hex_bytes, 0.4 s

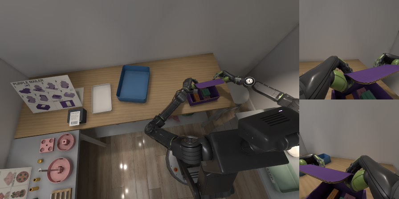R 471 949 598, -80 60 -5, -29 -30 91, 3, tips 14 31 124, 23 49 124, 3 49 125, -10 42 56, -22 42 51. L 326 951 564, 75 60 28, 13 28 -95, 3, tips 14 -32 124, 24 -50 124, 6 -51 124, -10 -42 56, -22 -42 51. Base. Camera 1130, -3 91 41, 100 3 0

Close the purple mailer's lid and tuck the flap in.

79162188F64A7C35C9FFF8088087EE8008008007FE7F57F47F580F80280080080079D9C88719D27C2A50FFF8008008008007F880C800800800800800800800800800800800800
